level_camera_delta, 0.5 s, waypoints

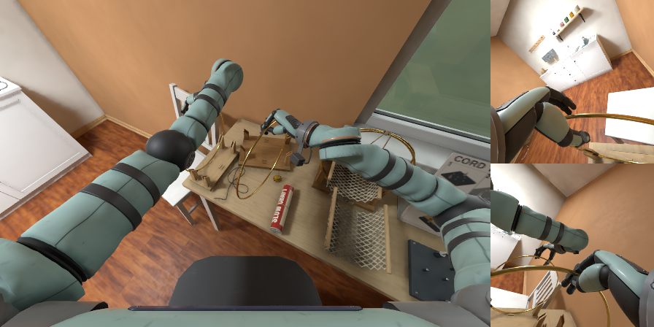R 51 330 367, -57 75 34, -33 -58 74, 0, tips 12 51 98, 18 35 103, 4 32 100. L -177 396 524, -17 98 12, 98 16 10, 44, tips 12 -11 105, 18 -68 105, 3 -67 106. Base. Head 0 50. Camera 1456, 0 80 61, 100 0 0

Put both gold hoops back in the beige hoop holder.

R500499500500500500500t503509494i498491495m500499500 L502484497500500500501t501501500i500500500m500501500 B500500500
